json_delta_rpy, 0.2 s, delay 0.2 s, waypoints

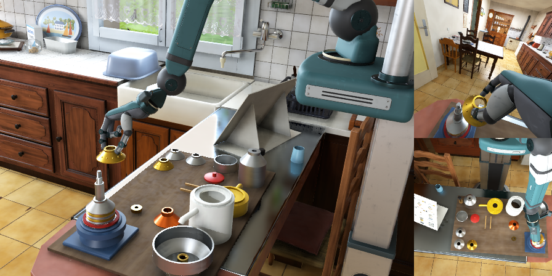R 579 296 264, 4 46 -89, 100 -9 0, 18, tips 15 24 124, 15 69 125, 6 45 64. Camera -49 1162 750, 35 -85 -39, -91 -40 6

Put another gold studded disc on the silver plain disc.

{"arm": {"position": {"x": 1.3, "y": 42.7, "z": -4.2}, "rotation": {"roll": 0.0, "pitch": 0.0, "yaw": 3.5}, "grip": 0.04, "thumb": {"thumb_x": 0.9, "thumb_y": 8.1, "thumb_z": -1.6}, "index": {"index_x": 1.2, "index_y": -9.6, "index_z": -2.0}, "middle": {"middle_x": 0.0, "middle_y": 0.0, "middle_z": -0.1}}}
